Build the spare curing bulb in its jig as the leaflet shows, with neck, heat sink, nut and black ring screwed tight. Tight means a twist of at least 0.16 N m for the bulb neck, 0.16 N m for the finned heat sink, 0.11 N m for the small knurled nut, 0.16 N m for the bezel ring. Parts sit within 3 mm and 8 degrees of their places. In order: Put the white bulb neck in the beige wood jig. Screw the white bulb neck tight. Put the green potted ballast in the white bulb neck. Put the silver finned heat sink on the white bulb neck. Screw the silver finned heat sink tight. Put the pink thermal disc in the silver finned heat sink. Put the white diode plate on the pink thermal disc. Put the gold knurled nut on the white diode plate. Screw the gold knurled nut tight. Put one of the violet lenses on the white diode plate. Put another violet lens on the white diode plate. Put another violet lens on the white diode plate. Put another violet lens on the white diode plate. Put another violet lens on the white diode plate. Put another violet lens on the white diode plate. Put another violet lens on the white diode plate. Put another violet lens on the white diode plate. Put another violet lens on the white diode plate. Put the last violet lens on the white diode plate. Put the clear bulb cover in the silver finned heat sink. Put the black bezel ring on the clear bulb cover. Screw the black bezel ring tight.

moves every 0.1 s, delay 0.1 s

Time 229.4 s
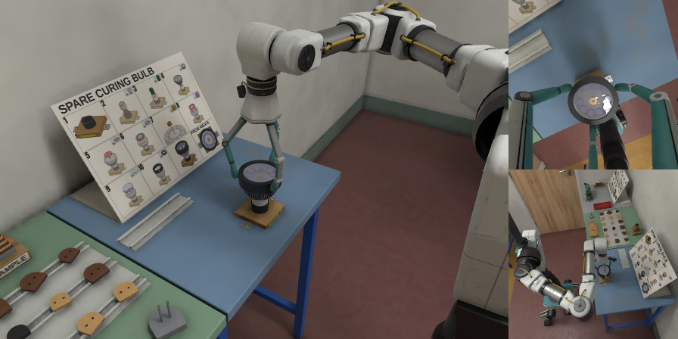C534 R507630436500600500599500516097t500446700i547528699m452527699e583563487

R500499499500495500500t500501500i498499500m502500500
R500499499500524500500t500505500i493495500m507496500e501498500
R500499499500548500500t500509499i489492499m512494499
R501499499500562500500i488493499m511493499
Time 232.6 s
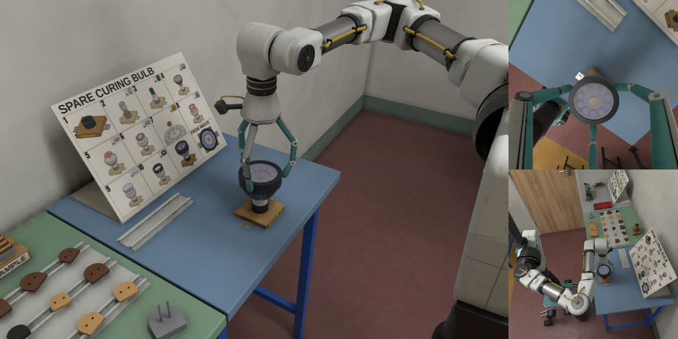C534 R507630436500600499543501590094t500447699i547525700m453526699e584556486

Rt500506500i488499499m507492500
R501496499t500502500i496500500m503497500
R501486499t500499500i501500500m499500500
R501474499t500499500i501501500m499500500
R500458498t500499500i502501500m498501500
R500451498t500497500i503502500m498502500e503474497
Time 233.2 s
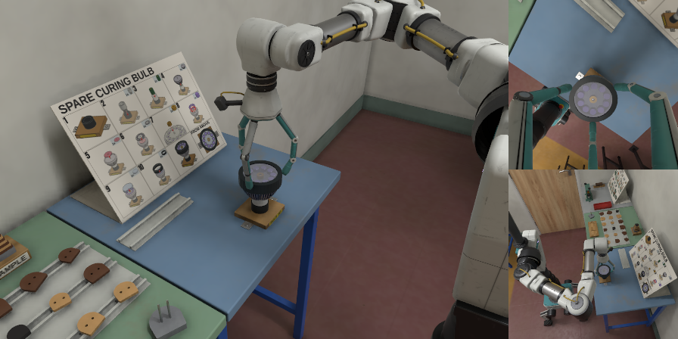C534 R507625436500600499544501590096t500446699i548526700m452526699e584553486

R500453498t500492500i507505500m494505500e502475496
R500461498i505504500
R501475498
hold
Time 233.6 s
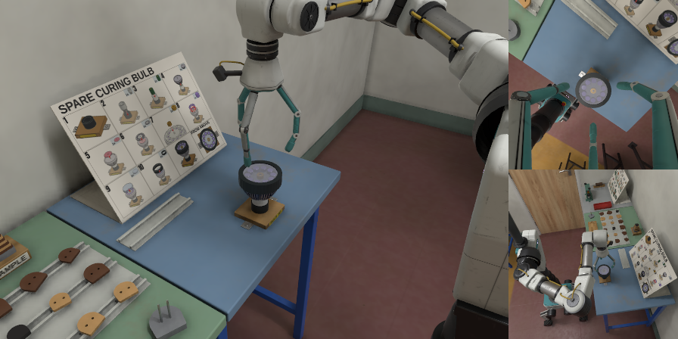C534 R507610436500600499544501590111t500438699i554530700m447531699e585545485

hold
hold
hold
hold
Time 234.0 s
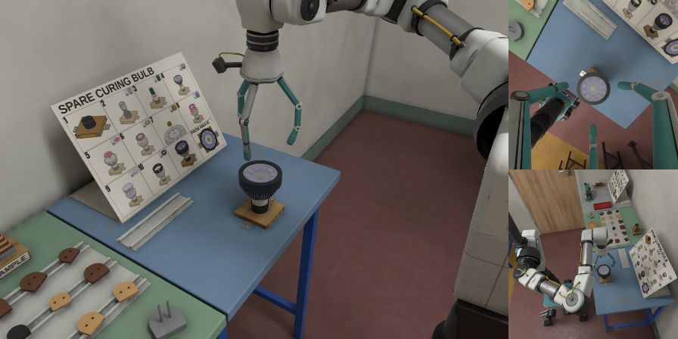C534 R507608436500600499544501590112t500438699i554531700m446531699e585545485

hold
hold
hold
hold
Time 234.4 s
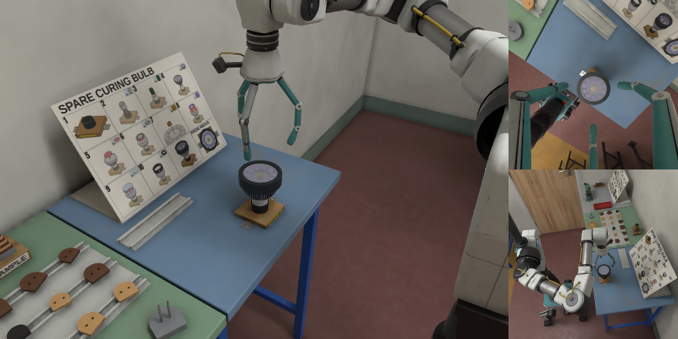C534 R507608436500600499544501590112t500438699i554531700m446531699e585545485

hold
hold
hold
hold
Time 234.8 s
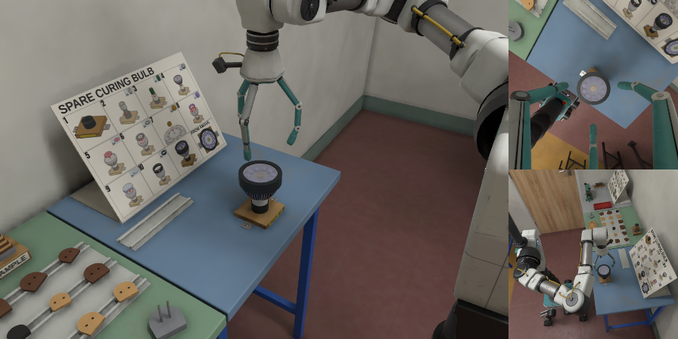C534 R507608436500600499544501590112t500438699i554531700m446531699e585545485

done
